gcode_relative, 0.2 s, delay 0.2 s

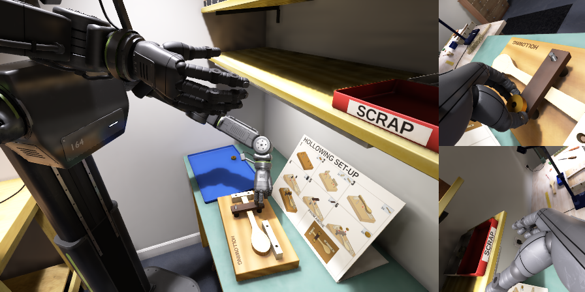R 515 -80 646, 74 65 -16, 59 -75 -30, 81, tips 13 -10 103, 18 89 104, 3 90 105, -11 90 102, -24 88 86. L 492 253 102, 0 0 -100, -18 98 0, 24, tips 15 -21 105, 20 -57 106, 5 -58 106, -8 -33 48, -18 -33 44. Base. Camera 620 -371 703, -34 80 -49, 93 35 -8

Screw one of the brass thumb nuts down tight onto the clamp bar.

T1 G91 G1 X-0.3 Y0.5 Z0.1
T2 G91 G1 X-1.0 Y-1.7 Z-0.5 A-0.5 B0.0 C22.7 S30.3
T2 M100 (index) 0.1 -1.1 0.0
